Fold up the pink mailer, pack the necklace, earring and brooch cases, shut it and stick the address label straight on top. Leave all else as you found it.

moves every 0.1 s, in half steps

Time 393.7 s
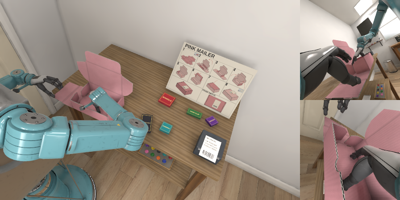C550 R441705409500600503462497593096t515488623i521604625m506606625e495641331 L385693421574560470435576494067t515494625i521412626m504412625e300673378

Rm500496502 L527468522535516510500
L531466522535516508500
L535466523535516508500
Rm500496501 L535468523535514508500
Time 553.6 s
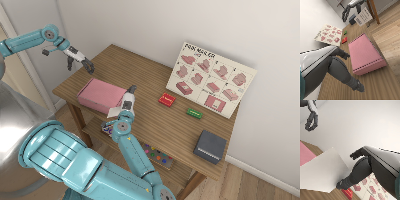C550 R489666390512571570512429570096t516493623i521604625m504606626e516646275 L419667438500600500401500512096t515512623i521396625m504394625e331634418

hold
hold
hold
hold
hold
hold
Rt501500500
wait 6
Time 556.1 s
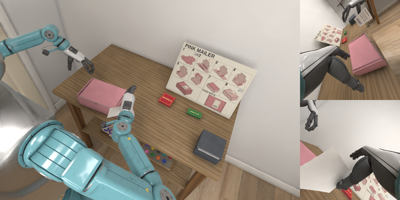C550 R489666390512571570512429570096t516493623i521604625m504606626e516646275 L419667438500600500401500512096t515512623i521396625m504394625e331634418

hold
hold
hold
hold
hold
hold
Rt501500500
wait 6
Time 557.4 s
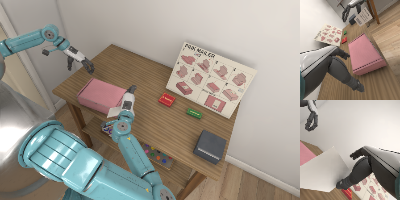C550 R489666390512571570512429570096t517493623i521604625m504606626e516646275 L419667438500600500401500512096t515512623i521396625m504394625e331634418

hold
hold
hold
hold
hold
hold
Rt499500500
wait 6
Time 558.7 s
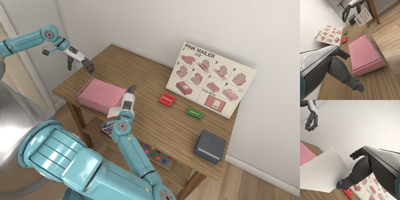C550 R489666390512571570512429570096t516493623i521604625m504606626e516646275 L419667438500600500401500512096t515512623i521396625m504394625e331634418

hold
hold
hold
hold
hold
hold
Rt501500500
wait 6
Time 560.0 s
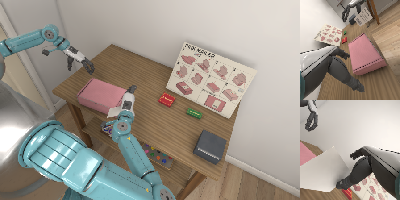C550 R489666390512571570512429570096t517493623i521604625m504606626e516646275 L419667438500600500401500512096t515512623i521396625m504394625e331634418

hold
hold
hold
hold
hold
hold
Rt499500500
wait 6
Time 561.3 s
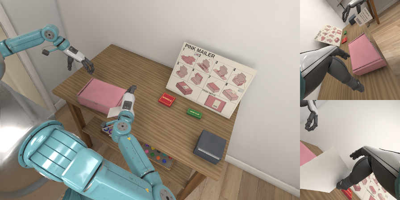C550 R489666390512571570512429570096t516493623i521604625m504606626e516646275 L419667438500600500401500512096t515512623i521396625m504394625e331634418

hold
hold
hold
hold
hold
hold
Rt501500500
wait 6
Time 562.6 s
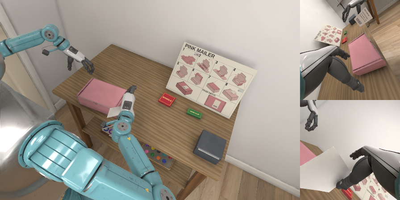C550 R489666390512571570512429570096t517493623i521604625m504606626e516646275 L419667438500600500401500512096t515512623i521396625m504394625e331634418

hold
hold
hold
hold
hold
hold
Rt499500500
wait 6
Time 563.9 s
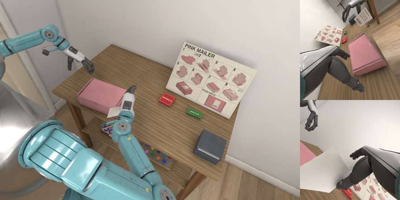C550 R489666390512571570512429570096t516493623i521604625m504606626e516646275 L419667438500600500401500512096t515512623i521396625m504394625e331634418

hold
hold
hold
hold
hold
Rt501500500
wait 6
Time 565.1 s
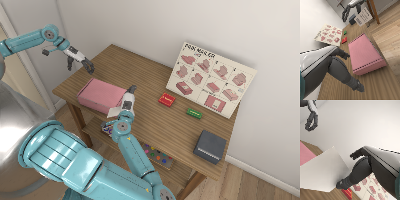C550 R489666390512571570512429570096t517493623i521604625m504606626e516646275 L419667438500600500401500512096t515512623i521396625m504394625e331634418

hold
hold
hold
hold
hold
hold
Rt499500500
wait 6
